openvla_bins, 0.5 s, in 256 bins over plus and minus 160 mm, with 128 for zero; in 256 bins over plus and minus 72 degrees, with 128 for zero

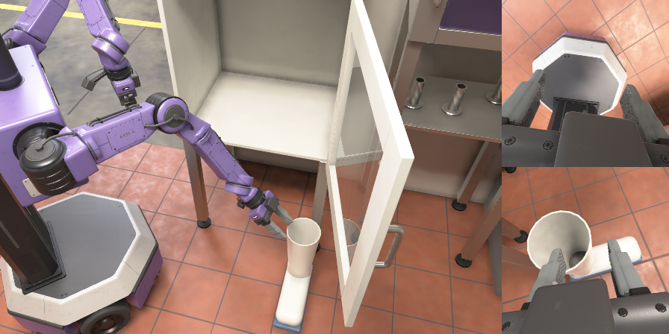R 106 190 1331, 68 67 29, -40 67 -63, 53. L -349 -163 1229, 3 69 72, 46 63 -62, 94. Camera 1449, -2 -69 -72

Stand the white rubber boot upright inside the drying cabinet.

131 133 131 128 128 128 144 128 129 129 128 128 128 255
